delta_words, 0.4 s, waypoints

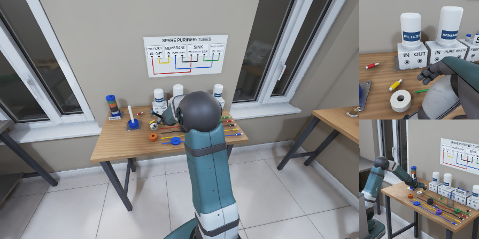R -133 560 687, -58 78 23, 37 0 93, 82, tips 15 -2 124, 21 95 126, 4 95 125. Base. Camera 636, 0 62 79, 100 0 0

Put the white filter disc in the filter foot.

R left 17 down 27 away 21 ccw 1 close 14t500508500i500493500m500491500
